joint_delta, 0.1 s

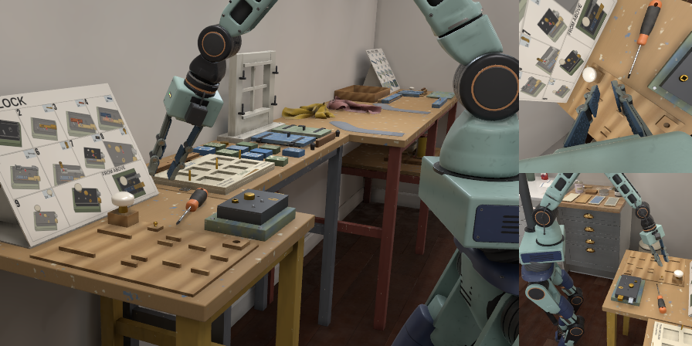R joints 11 32 -7 108 -1 15 54, 593 -189 131, 40 -19 -90, -87 -39 -30, 30. Torso joints 387. Base. Camera 410 1008 429, -1 -97 -25, -100 0 4

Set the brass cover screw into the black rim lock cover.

R522536525441505576478490
